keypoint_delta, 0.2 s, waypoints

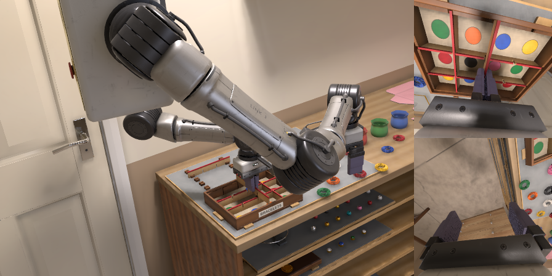R 291 640 1128, 0 100 0, -31 0 95, 94. L 54 793 1295, -1 100 2, -86 0 -50, 2. Base. Camera 864, -5 43 90, 99 11 0

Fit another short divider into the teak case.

R500500500 L498506503506500498498500493 B500500500
